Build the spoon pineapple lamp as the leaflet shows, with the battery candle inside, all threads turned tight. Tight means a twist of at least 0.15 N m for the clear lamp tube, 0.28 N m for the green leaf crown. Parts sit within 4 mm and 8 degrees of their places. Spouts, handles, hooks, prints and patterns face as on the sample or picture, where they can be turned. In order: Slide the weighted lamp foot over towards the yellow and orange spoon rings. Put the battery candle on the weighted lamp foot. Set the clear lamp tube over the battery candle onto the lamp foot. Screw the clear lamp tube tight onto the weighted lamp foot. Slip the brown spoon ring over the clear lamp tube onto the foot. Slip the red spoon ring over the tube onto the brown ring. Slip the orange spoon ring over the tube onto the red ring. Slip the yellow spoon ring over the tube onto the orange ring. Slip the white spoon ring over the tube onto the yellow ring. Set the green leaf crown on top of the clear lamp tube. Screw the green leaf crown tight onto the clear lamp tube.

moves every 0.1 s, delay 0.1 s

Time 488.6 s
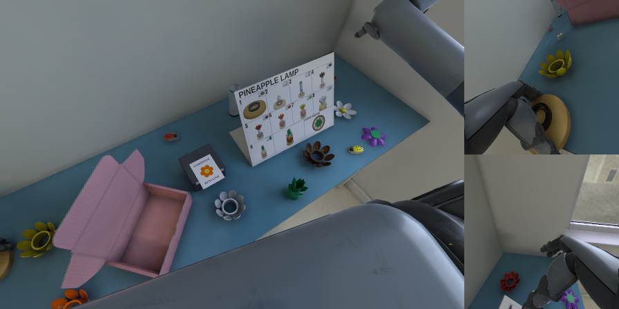C560 R599585396484586549595500531096t517487622i529606623m506607625r482607621e613570282 L327672255500600501473501404096t517517620i529394623m506395625r483401621e383582192 E482559

L521503469498497500500
L525503472499498500500
L528503475499498500500
L531503480498498500500
L534503484498498500500
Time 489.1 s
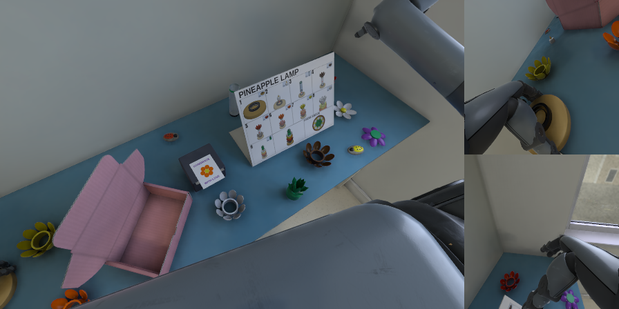C560 R599585396484586549595500531096t517487622i529606623m506607625r482607621e613570282 L338671241500600502479501402096t517518620i529395624m506395625r483401621e390575175 E482559

L535503489e510483481
L533504492e507484486
L527504496498500499500t500489504i500505502m500501500
L520503498498499499500
L511503499
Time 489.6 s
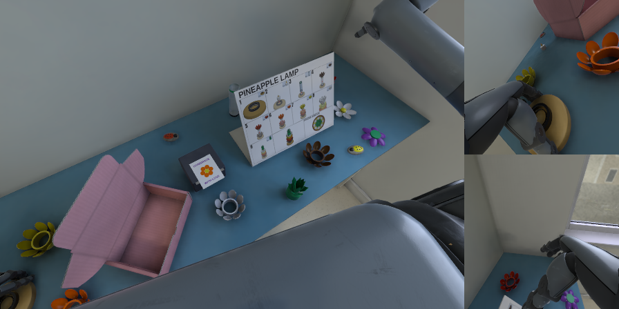C559 R599585396484586549595500531096t517487622i529606623m506607625r482607621e613570283 L353671236499600501481501402096t516518620i529395624m506396625r483401621e395567166 E482559

L505503499
hold
hold
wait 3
L500500500500500500500
hold
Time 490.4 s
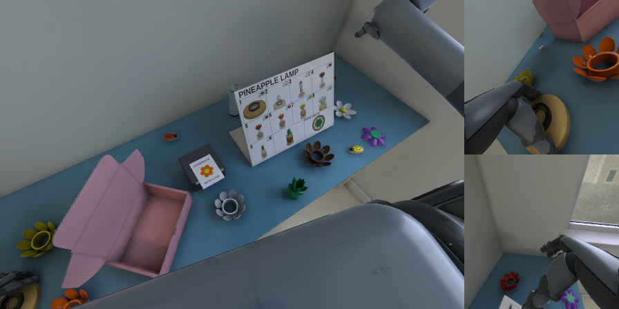C560 R599585396484586549595500531096t517487622i529606623m506607625r482607621e613570283 L355671235499600501482501402096t515517620i529394624m506395624r483401621e396566165 E482559

Lt503490504i499506502m500503501
hold
Lt502492503i499505502m500502500
Lt500497501i500502501m500501500
Lt499500500i500499500m500499500
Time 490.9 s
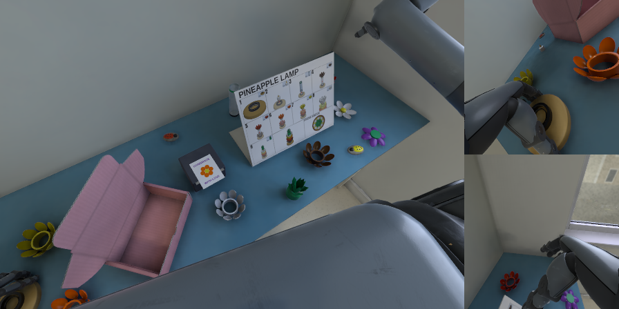C560 R599585396484586549595500531096t517487622i529606623m506607625r482607621e613570283 L356671235499600501482501402096t517517620i529394623m506395624r483401621e396566164 E482559

Lt499501499i500499499m500498500r500498500
Lt499502499i500498499m500497500r500497500
Lt499502499i500497498m500497499r500497500
Lt500504498i501495497m500494497r499494500
Lt500505497i501494497m500492496r499486495
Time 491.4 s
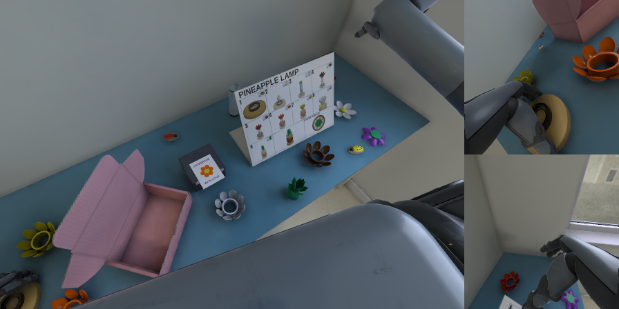C560 R599585396484586549595500531096t517487622i529606623m506607625r482607621e613570282 L356671235499600501483501402096t516520619i529391622m506392624r482398621e396566164 E482559

Lt501503498
Lm500497498
Lt501499500i500499499
Lt501498500
Lt500498500
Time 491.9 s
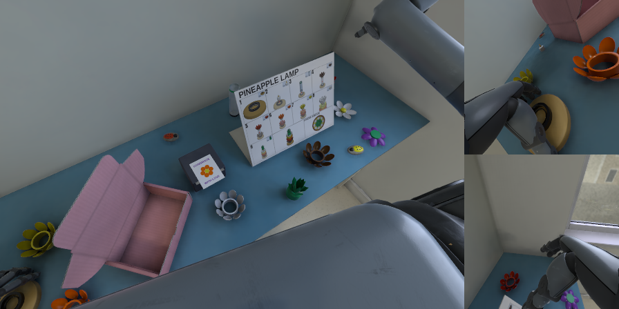C560 R599585396484586549595500531096t517487622i529606623m506607625r482607621e613570282 L356671235499600501482501402096t517523617i530386619m506385620r481385616e396566165 E482559

hold
L500499500
L501491500499501500500
L502480501499501499500
L500469508498499495500
L498463518496497490500e486476509
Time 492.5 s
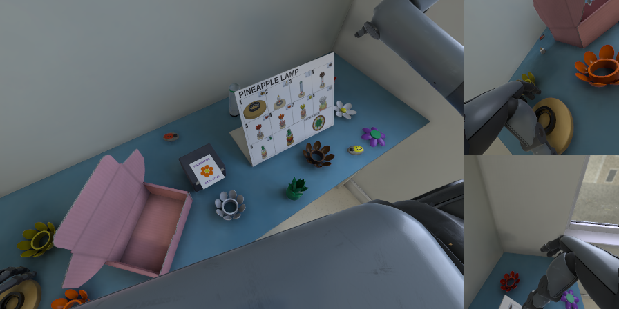C560 R599585396484586549595500531096t517487622i529606623m506607625r482607621e613570282 L356666236501600500482500402096t517521617i530386619m506385620r481385616e396563164 E482559

L499466532495496486500e477479521
L501474543495495485500
L507481549495493485500
L513488549496492485500
L518494549497491487500
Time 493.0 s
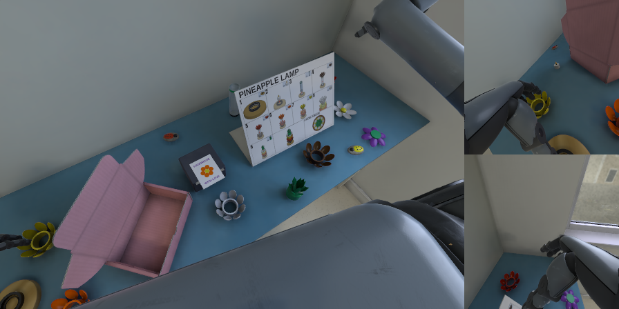C560 R599585396484586549595500531096t517487622i529606623m506607625r482607621e613570282 L359651256526596493491495401096t517521617i530386619m506385620r481385616e385554175 E482559

L522499548497490489500e485502527
L524502547498489490500e487507527
L525504547499489490500e490512524
L525506546500489491500
L526507546500488491500
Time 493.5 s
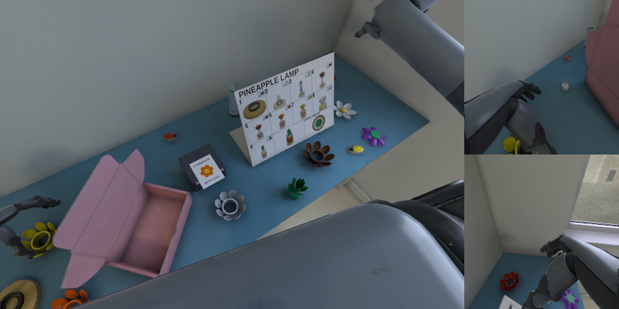C560 R599585396484586549595500531096t517487622i529606623m506607625r482607621e613570282 L371651282547588495508490401096t517521617i530386619m506385620r481385616e377558190 E482559

L526507545500488491500
L525507545501489491500
L522507541501490492500
L519508534502492492500
L517511522502494494500
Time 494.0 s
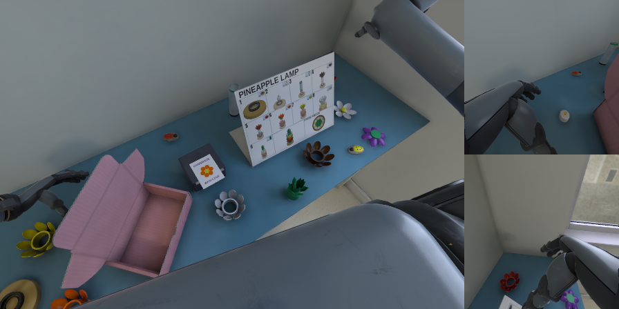C560 R599585396484586549595500531096t517487622i529606623m506607625r482607621e613570282 L385655306561579506525488404096t517521617i530386619m506385620r481385616e375570201 E482559

L514512512501496496500
L508508505501498498500
hold
hold
hold
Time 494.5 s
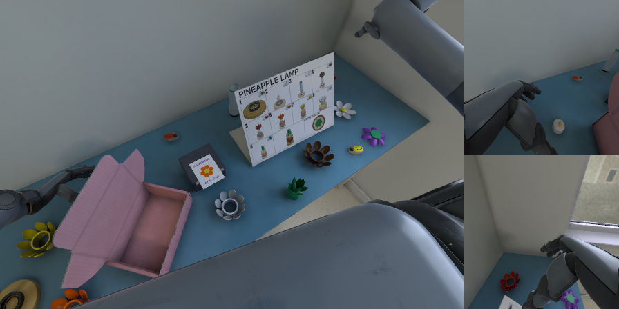C560 R599585396484586549595500531096t517487622i529606623m506607625r482607621e613570282 L390658311565575510529488405096t517521617i530386619m506385620r481385616e377577205 E482559

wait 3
Lm500501500
Lt500498502i500502502m500512502r501507502
Lt500496503i499506504m500543494r503533502
Lt500492504i499508504m500565470r505564483
Lt500493503i499508503m500554455r505564458
Lr502539451
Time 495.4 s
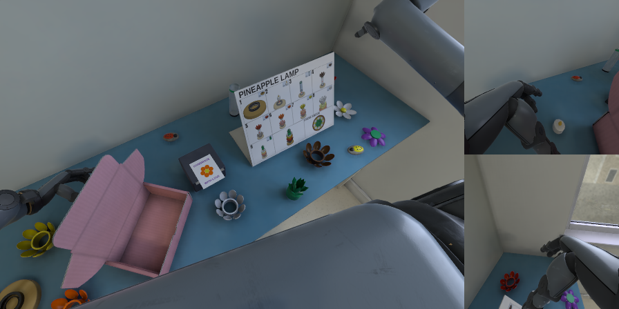C560 R599585396484586549595500531096t517487622i529606623m506607625r482607621e613570282 L390658311565576510529488405083t517516620i529392623m506442604r486436610e377577205 E482559

Li500501501
Lm500502494
Lr500500496
Lm500500499
hold
L505506500t500488502i499510501
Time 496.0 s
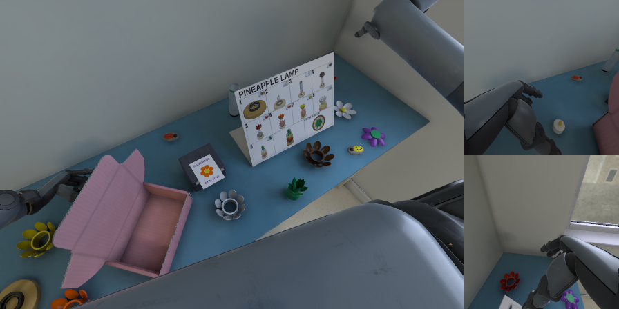C560 R599585396484586549595500531096t517487622i529606623m506607625r482607621e613570282 L390658311565576510529488405071t517513622i529394624m506456575r487460567e377577205 E482559

L514517501t500482502i499515501
L520523502t500483501i499514500
L520523503t500488500i499512500
L516518503i499511500
L512514502t500493500i500506500e502506506
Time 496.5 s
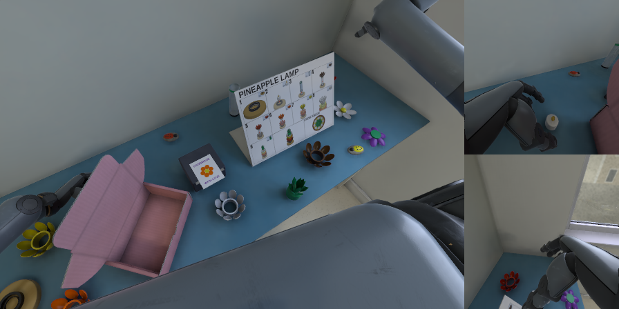C560 R599585396484586549595500531096t517487622i529606623m506607625r482607621e613570282 L398668312565575510529488405042t517493623i527414625m506456575r487460567e379584207 E482559

L508509501t500497500i500501500
L503504500t500494500i500502500m500500499r500500499
Lt500501500m500500499
Lt500501500
Lt500496500i500506500m500500499r500500499
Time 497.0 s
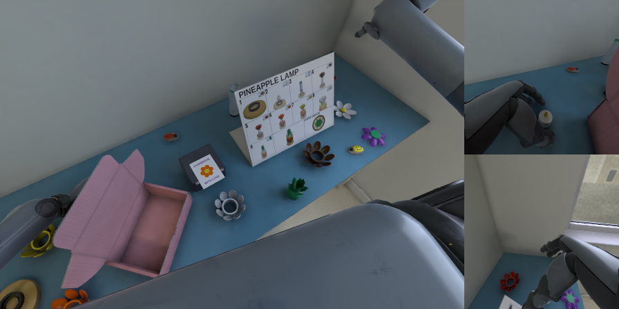C560 R599585396484586549595500531096t517487622i529606623m506607625r482607621e613570282 L400671312565576510529488405034t517488624i527419625m506456574r487460566e379584208 E482559

Lt500499500i500502500m500500501r500500501
Lt500495500i500505500m500500499r500500499
Lt500501500i500498500m500500501r500500501
hold
E508499
E531497
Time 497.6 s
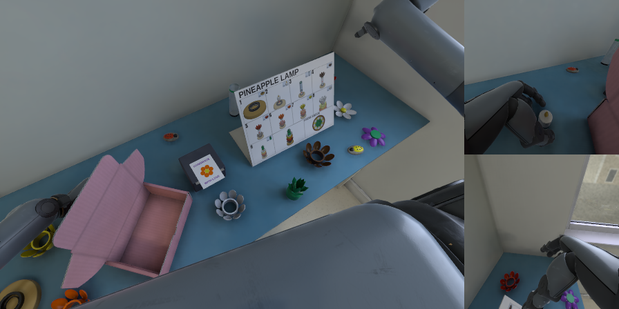C560 R599585396484586549595500531096t517487622i529606623m506607625r482607621e613570282 L400671312565576510529488405031t517486624i526421625m506456575r487460567e379584208 E482559

Li500499500 E564494
E596490
E618488
E622487
E608489
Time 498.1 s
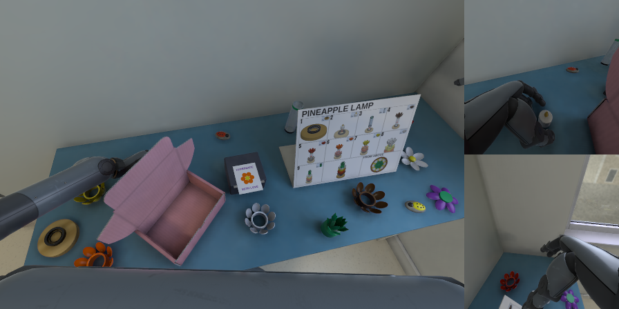C557 R656586341505586551600500490096t517487622i529606623m506607625r482607621e624571231 L441672344563576483488488401032t517487624i527420625m506456575r487460567e380585257 E505557

E579492
hold
hold
hold
hold
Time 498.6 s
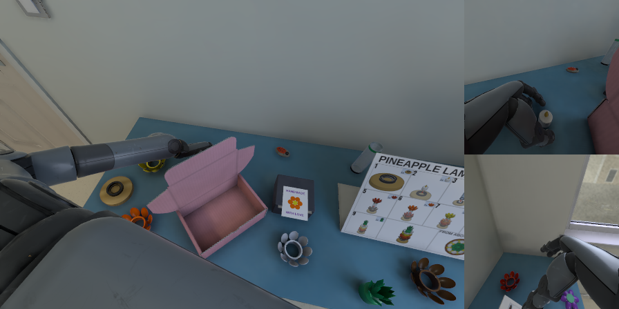C555 R684586281522586547591500458096t517487622i529606623m506607625r482607621e617571189 L482672356554576463456488411032t517487624i527420625m506456575r487460567e396586295 E525555

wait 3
Lt500495500i500505500
Lt500489500i499510500
Lt500488500i499512500
Lt500489500i499512500
Lt500490500i499511500
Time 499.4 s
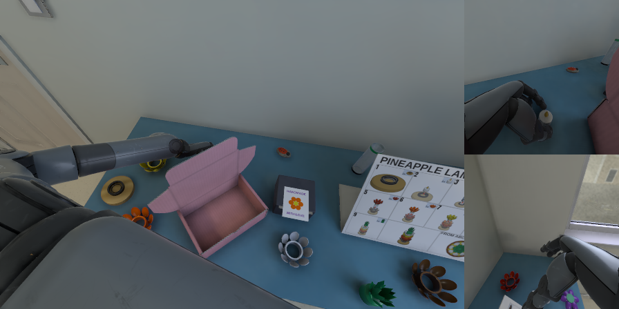C555 R684586281522586547590500457096t517487622i529606623m506607625r482607621e617571188 L482672356554576463456488411017t517477624i526431625m506456575r487460567e396586295 E525555

Lt500495500i500505500
Lt500499499i500503499r500500499
Lt501495498i500506497m500500497r500500497
Lt501491497i499510496
Li499509497m500500497r500500497
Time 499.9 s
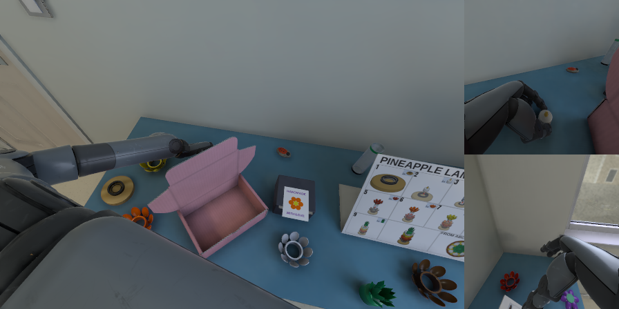C555 R684586281522586547590500457096t517487622i529606623m506607625r482607621e617571188 L482672356554576463456488411012t517474623i525435625m506456573r487460565e396586295 E525555

L499496500500499500500t501489498i499510498m500500497r500500497
L499486500500497500500t502490498m500500497r500500497
L494479500500493500500m500500497r500500497
L486479500500488500500i499510497m500500497r500500497
L480482499500484500500
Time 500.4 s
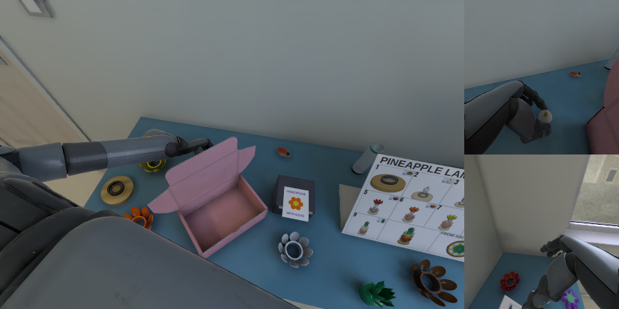C555 R684586281522586547590500457096t517487622i529606623m506607625r482607621e616571188 L480666356556576467463488408011t516473623i525436625m506456569r487460561e393581294 E525555

L476484499500482499500m500500497r500499497
L471487499500481499500
L466489499500480500500t503490498m500500497
L463491499500480500500m500499498r500499499
L462492499500480500500
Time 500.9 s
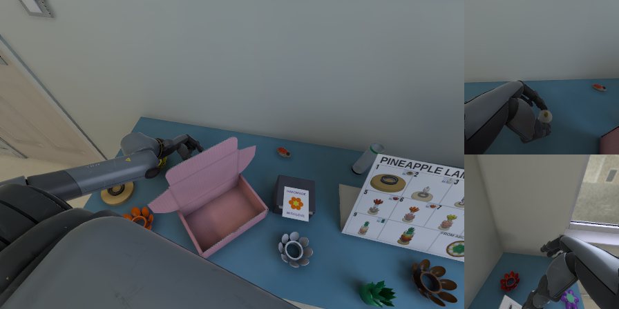C555 R684586281522586547590500457096t517487622i529606623m506607625r482607621e617571188 L466658356564576487495488401011t516474623i525436625m506456565r487459557e385583274 E525555

L461493498500481500500
L459493497500481500500
L459494497500481500500
L459495497500481500500
L458496496500481500500
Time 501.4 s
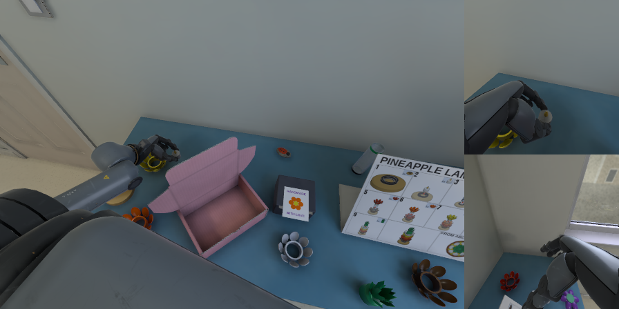C555 R684586281522586547590500457096t517487622i529606623m506607625r482607621e617571188 L444655356565576510530488405012t516474623i525436625m506455564r487458557e387589250 E525555

L458497495500481500500
L457499495500481500500
L457500495500481500500
L458501494500481500500
L459502494500481500500
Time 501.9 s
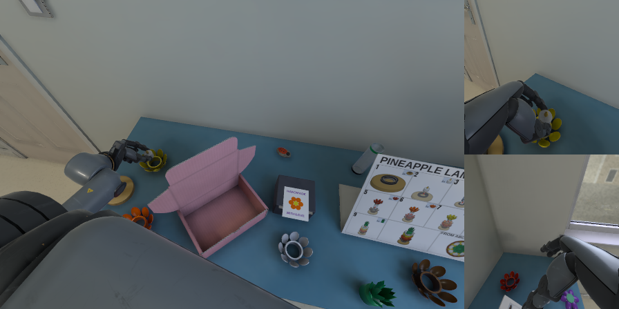C555 R684586281522586547590500457096t517487622i529606623m506607625r482607621e617571188 L421653354557575532561487421012t516474623i525436625m506455564r487458557e395595233 E525555

L460504494500481500500
L461505494500481500500
L462507492500481500500e522514491
L466508491500482500500
L471509490500483501500
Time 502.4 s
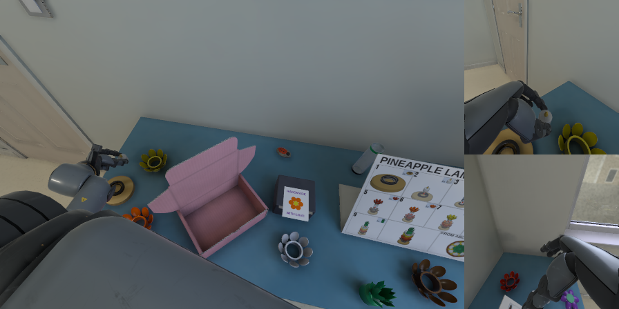C555 R684586281522586547590500457096t517487622i529606623m506607625r482607621e617571188 L397656350542575551586487450012t516474623i525436625m506455564r487458557e409604224 E525555

L479509489500484501500
L488509488500487500500e524511495
L496508487500491500500e513503492
L501505489500495500500e505498492
L501502494e502498495
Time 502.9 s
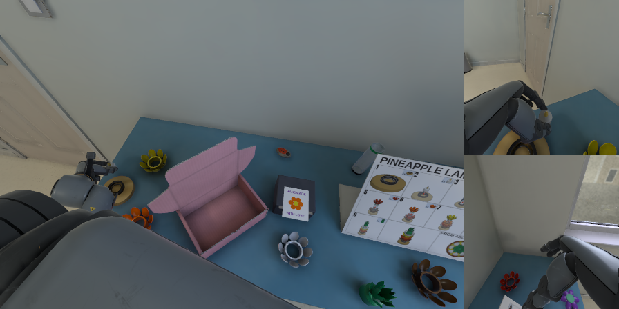C555 R684586281522586547590500457096t517487622i529606623m506607625r482607621e616571188 L391661344530576558594487468012t516474623i525436625m506455564r487458557e418608222 E525555

Le500499499
hold
hold
hold
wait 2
L504502488e497491489
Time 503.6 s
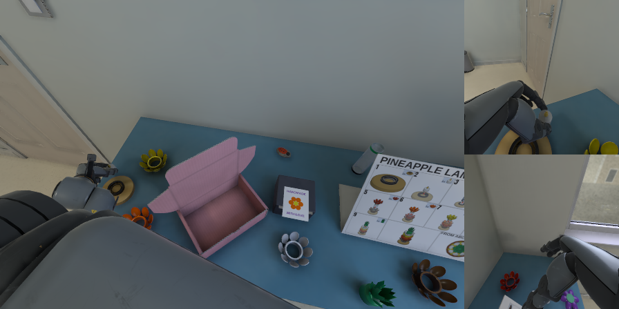C555 R684586281522586547590500457096t517487622i529606623m506607625r482607621e617571188 L391661343530575558594487468012t516474623i525436625m506455564r487458557e418607221 E525555

L508504476e495482478
L510504469e500480474
L509504470e508485477
L507507479e512494485
L504511489500500500500e511500493
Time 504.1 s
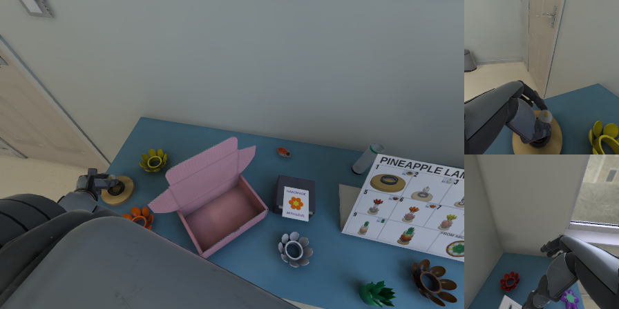C555 R684586281522586547590500457096t517487622i529606623m506607625r482607621e617571188 L395663332530576558594487469012t516474623i525436625m506455564r487458557e419601211 E525555

L502512496e507503499
L500510499e504503501
L500505500e502502501
Le501501501
hold
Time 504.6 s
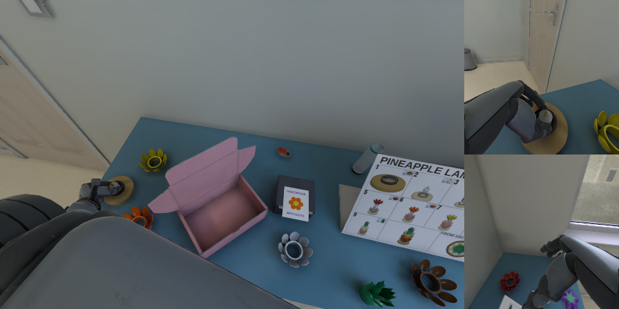C555 R684586281522586547590500457096t517487622i529606623m506607625r482607621e617571188 L396667329530575559594487468012t517474623i525436625m506455564r487458557e422601210 E525555

hold
hold
L500500500
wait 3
Lt501494499i499506498
Lt500499500i500501500
Lt500501500i500499500
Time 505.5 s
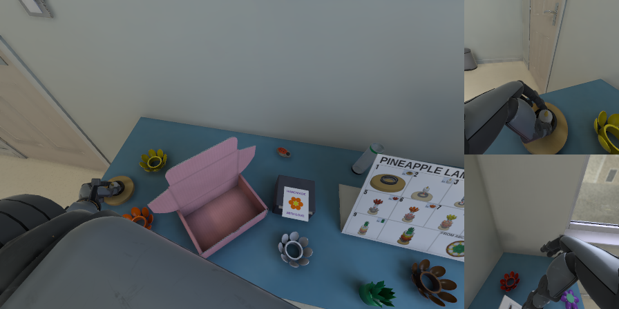C555 R684586281522586547590500457096t517487622i529606623m506607625r482607621e616571188 L396667329530576558594487469012t517474623i525435625m506455564r487458557e422601210 E525555

Lt500502500i500499500
Lt500502500i500498500
Lt500503500i500497500
Lt500508500i501491500m500501503r500501503
Lt500509500i501489500m500500506r500501505
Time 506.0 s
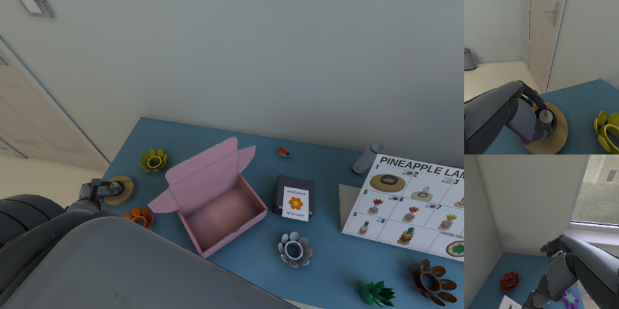C555 R684586281522586547590500457096t517487622i529606623m506607625r482607621e616571188 L396667329530576558594487468018t517478624i525432625m506455564r487458557e422601210 E525555

Lt500504500i501489500m500500506r500501507
Li501495500m500500506r500501506
L499498499i500501500m500501505r500501505
L496492493i500503500m500501504
L494487489
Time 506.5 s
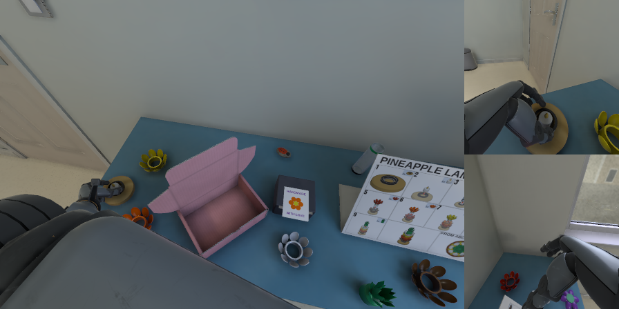C555 R684586281522586547590500457096t517487622i529606623m506607625r482607621e617571188 L396666328530576558594487469026t517482624i526423625m506456573r487460566e422601209 E525555

L494484487
L494485488
L495488490
L496491493
L498495496
